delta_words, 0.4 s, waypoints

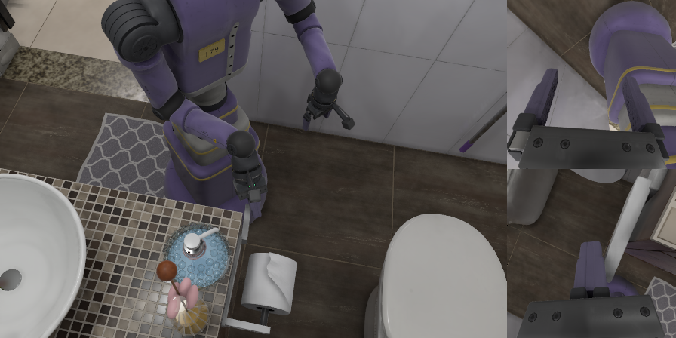R 40 906 333, 22 76 -61, -94 0 -34, 0. L 221 979 648, 0 100 0, -82 0 -57, 68. Camera 1228, 3 90 44, 100 -4 0

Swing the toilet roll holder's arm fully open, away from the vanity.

R left 3 down 1 away 1 tipaway 0 open 1 L right 0 tipaway 0
